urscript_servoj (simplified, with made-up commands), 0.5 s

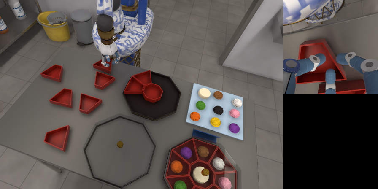R joints -38 11 -19 143 8 29 -36, 309 89 44, -4 -1 -100, 68 74 -4, 23, tips 0 -19 147, 17 10 147, -18 10 146. Torso joints 534. Base. Camera 929 418 757, -55 -11 -83, -30 95 7
servoj([-0.6573, 0.1973, -0.3345, 2.4941, 0.1358, 0.5071, -0.6203])
rq_move(214)
set_thumb([0.000, -0.019, 0.147])
set_index([0.017, 0.010, 0.147])
set_middle([-0.018, 0.010, 0.146])
set_torso([0.534])
set_base([0.000, 0.000, 0.0000])

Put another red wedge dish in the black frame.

servoj([-0.6316, 0.2607, -0.3039, 2.4969, 0.1829, 0.4442, -0.6686])
rq_move(227)
set_thumb([0.000, -0.016, 0.147])
set_index([0.014, 0.008, 0.147])
set_middle([-0.014, 0.008, 0.147])
set_base([0.000, 0.000, 0.0001])
